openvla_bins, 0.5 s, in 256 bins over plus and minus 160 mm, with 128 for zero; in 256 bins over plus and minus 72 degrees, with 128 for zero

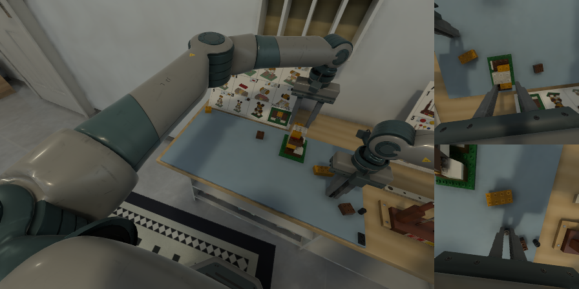R 384 160 586, 0 66 75, 91 32 -28, 14. L 315 -84 676, 1 65 76, -91 -31 28, 48. Camera 577, 0 -66 -75

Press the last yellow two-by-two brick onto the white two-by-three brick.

116 74 131 128 128 128 0 66 86 136 127 121 121 96
